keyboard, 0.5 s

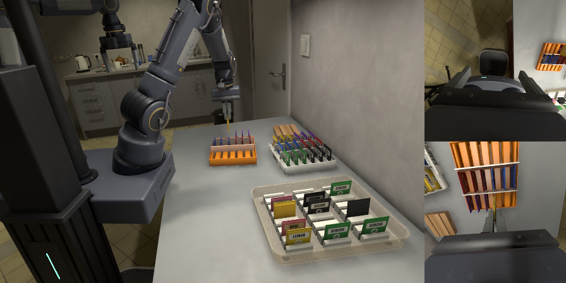R 27 356 1020, 0 100 0, -100 0 9, 5. L -369 119 1042, 0 100 0, 99 0 -14, 110. Base. Camera 500, -4 41 91, 99 11 0

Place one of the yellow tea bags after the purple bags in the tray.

R> f36 s1
